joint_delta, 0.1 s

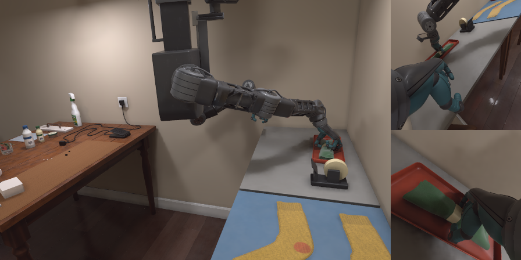R joints 68 -15 -83 25 44 -67 72, 668 52 5, -17 6 -98, 91 -37 -18, 27, tips 16 18 106, 16 77 107, 6 43 74, -10 40 66. L joints -6 27 15 123 -117 95 145, 395 298 88, -10 -8 -99, -65 76 0, 25, tips 16 -19 107, 16 -75 107, 7 -44 74, -10 -40 67. Torso joints 404. Base. Camera 96 -1162 561, -4 95 -32, 100 2 -8

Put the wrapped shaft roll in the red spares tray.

R499504500506500498502503t500499501i499503500m500500500r500500499 L500500500500500500500501t500500501i500500500m500500500r500500499 B500500500
